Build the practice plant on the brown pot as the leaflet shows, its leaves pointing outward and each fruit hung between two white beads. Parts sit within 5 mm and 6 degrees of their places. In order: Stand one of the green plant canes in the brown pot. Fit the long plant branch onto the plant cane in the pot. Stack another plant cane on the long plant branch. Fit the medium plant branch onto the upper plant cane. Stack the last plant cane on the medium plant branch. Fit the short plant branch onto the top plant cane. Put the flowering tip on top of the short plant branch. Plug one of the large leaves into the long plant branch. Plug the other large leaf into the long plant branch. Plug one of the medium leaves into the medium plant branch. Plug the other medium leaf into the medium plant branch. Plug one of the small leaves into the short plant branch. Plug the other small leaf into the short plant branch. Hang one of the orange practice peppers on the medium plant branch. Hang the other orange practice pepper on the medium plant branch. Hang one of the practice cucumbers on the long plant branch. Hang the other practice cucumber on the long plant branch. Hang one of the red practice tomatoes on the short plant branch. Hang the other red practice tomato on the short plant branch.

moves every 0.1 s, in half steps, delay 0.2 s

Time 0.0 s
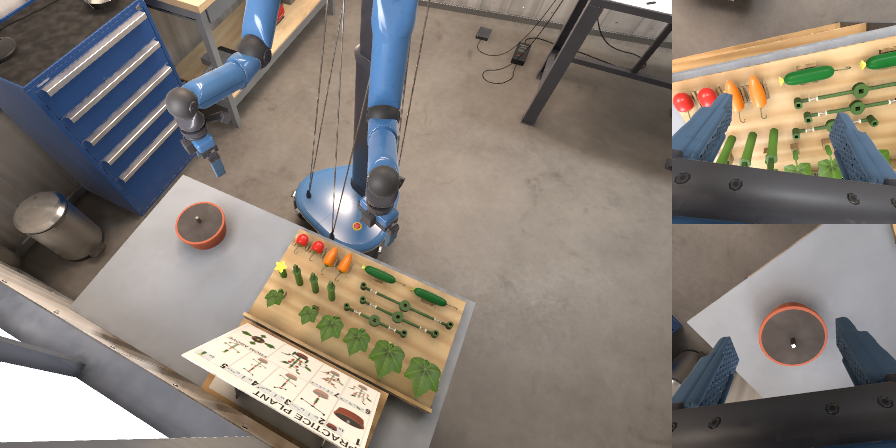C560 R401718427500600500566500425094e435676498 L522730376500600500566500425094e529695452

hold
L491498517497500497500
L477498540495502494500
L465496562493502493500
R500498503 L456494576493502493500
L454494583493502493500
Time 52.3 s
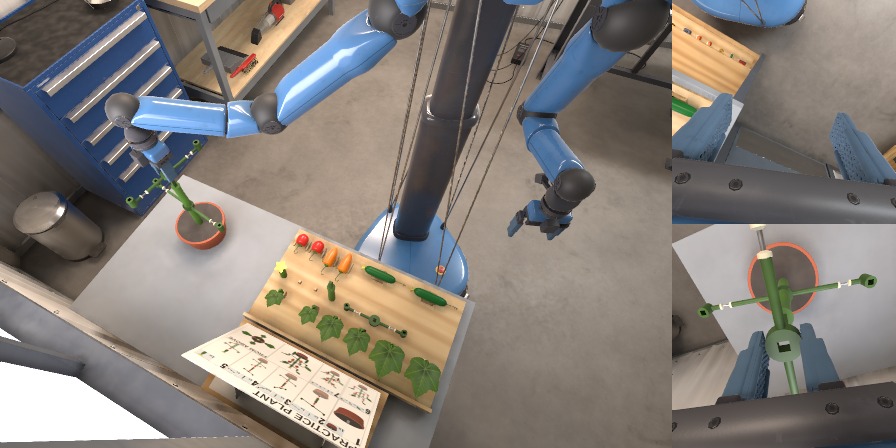C560 R378704407500600500582500442032e456662421 L628730372500600500599500489094e636692449

R501508499
R500508500
R501512501
R501518501
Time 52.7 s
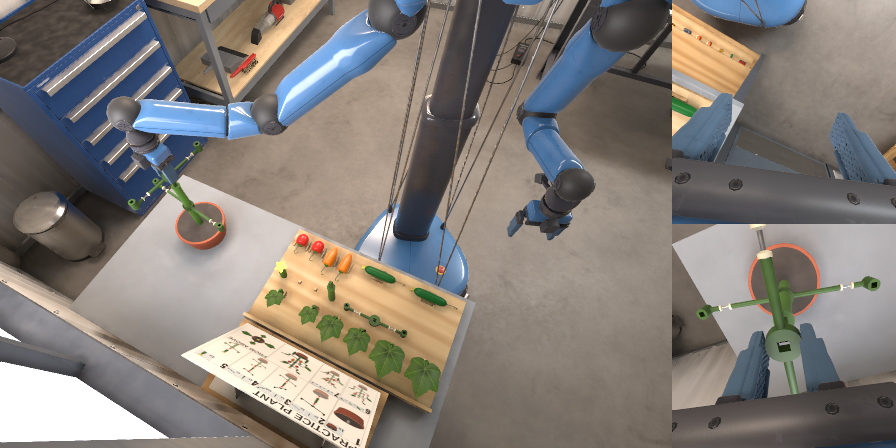C560 R378707407500600501582501443032e456662420 L628730372500600500599500489094e636692449

R499522501
R500524500
R500524500
R500524500
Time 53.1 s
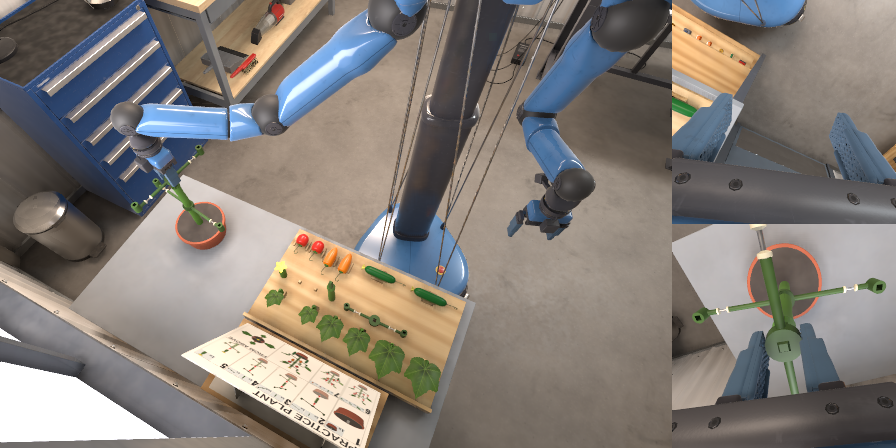C560 R378711407500600501582500443032e457663421 L628730373500600500599500489094e636692449

R501524501
R500518500
R500508500
R500502500
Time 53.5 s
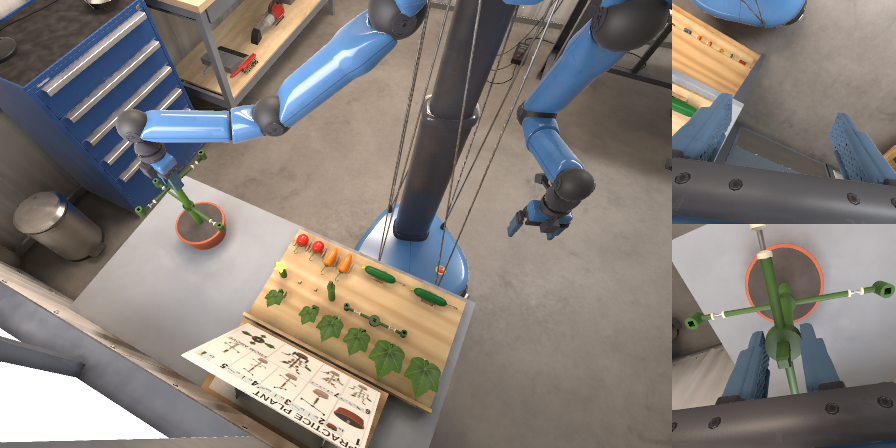C560 R378716408500600501582500443032e457664421 L628730372500600500599500489094e636692449

hold
hold
R500500500500500500516
hold
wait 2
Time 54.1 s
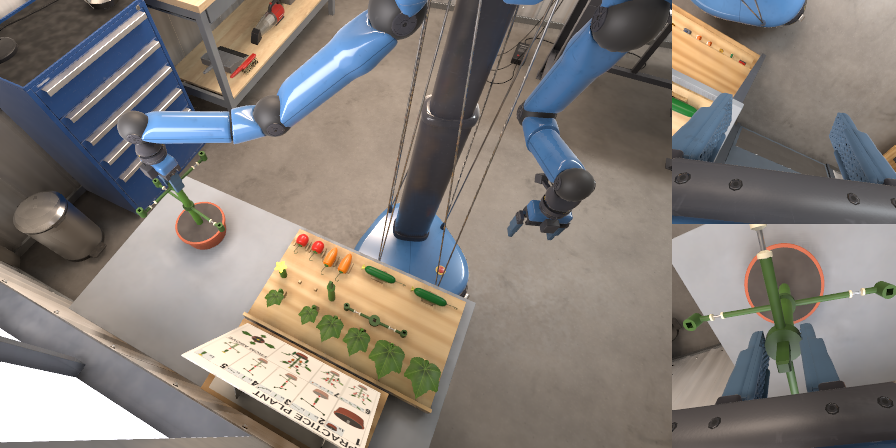C560 R378717407500600501582501443032e457664421 L628730372500600500599500489094e636692449

hold
hold
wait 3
R500490500
R500478500
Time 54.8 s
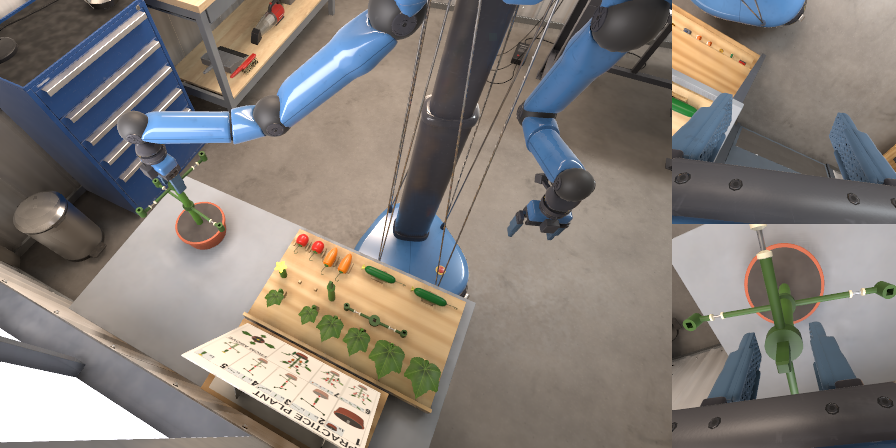C560 R378717407500600501582501443048e457664421 L628730372500600500599500489094e636692449

R500464500
R503454497500498503500
R515442484503488509500
R531442469505476517500
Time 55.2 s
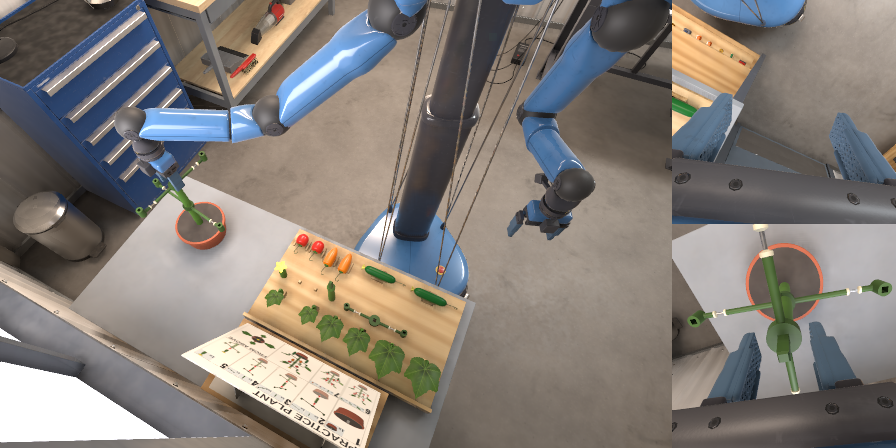C560 R378711407499600501582501443048e457664421 L628730372500600500599500489094e636692449

R551470455505468517500
R570508449504464510478
R575534455504462504500
R578548463504462502500
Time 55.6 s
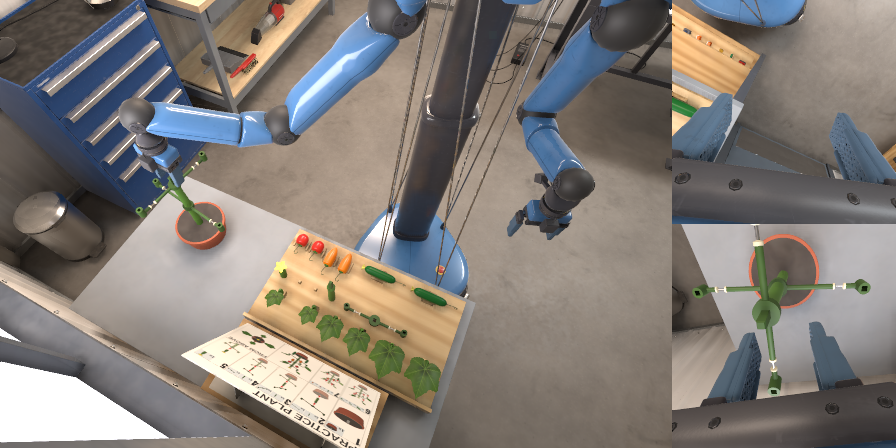C560 R387702400488599502591512460048e468674417 L628730373500600500599500489094e636692449

R582554470504462499500
R584554476503462497500
R586554478504462496500
R590556476506462495500
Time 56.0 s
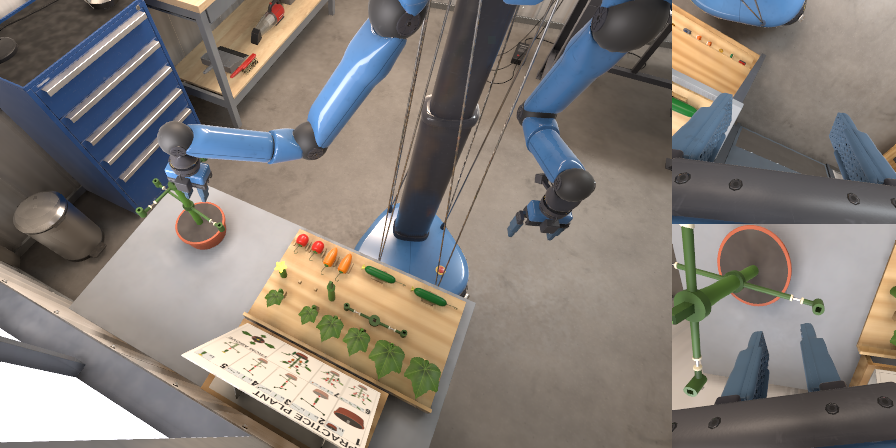C560 R404713392486599502598514488026e485685417 L628730372500600500599500489094e636692449

R591556478506464495500
R591558481506464495500
R588560483507464493500
R583560486507466490500
